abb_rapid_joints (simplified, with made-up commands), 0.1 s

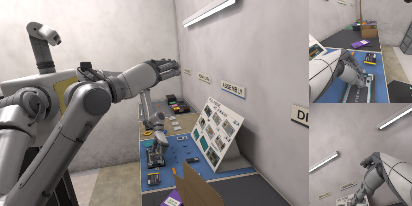R joints 14 59 19 129 -103 40 -113, 508 -222 552, 36 90 -24, 88 -24 41, 104, tips 9 -10 133, 25 112 135, 7 113 135, -11 113 131. L joints 68 58 -120 107 5 9 91, 441 119 50, -43 -27 -86, -56 83 3, 0, tips 18 -41 123, 19 -59 125, 7 -47 72, -11 -45 64. Torso joints 832. Base. Camera 512 -777 628, -4 96 -28, 99 0 -13
T_ROB_R: MoveAbsJ [13.5,59.5,18.7,129.4,-102.9,40.1,-112.8], v10, fine, tool0;
T_ROB_R: g_MoveTo 103.7;
T_ROB_R: Set_thumb [8.8,-10.0,133.1];
T_ROB_R: Set_index [24.9,112.2,134.9];
T_ROB_R: Set_middle [6.5,112.7,135.3];
T_ROB_R: Set_ring [-11.4,113.1,131.4];
T_ROB_L: MoveAbsJ [67.9,57.9,-119.7,107.5,5.3,9.1,90.9], v10, fine, tool0;
T_ROB_L: g_MoveTo 0.0;
T_ROB_L: Set_thumb [18.0,-40.8,122.8];
T_ROB_L: Set_index [19.5,-59.4,124.6];
T_ROB_L: Set_middle [7.3,-47.4,71.5];
T_ROB_L: Set_ring [-10.7,-44.5,64.1];
Set_torso [832.5];
Set_base [0.0,0.0,0.0];

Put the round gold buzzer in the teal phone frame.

T_ROB_L: MoveAbsJ [65.4,56.5,-119.8,105.2,-0.1,12.2,94.0], v200, fine, tool0;
T_ROB_L: Set_thumb [18.9,-46.3,120.9];
T_ROB_L: Set_index [20.3,-54.1,122.1];
T_ROB_L: Set_middle [7.3,-47.4,71.4];
Set_base [0.0,-0.1,0.0];
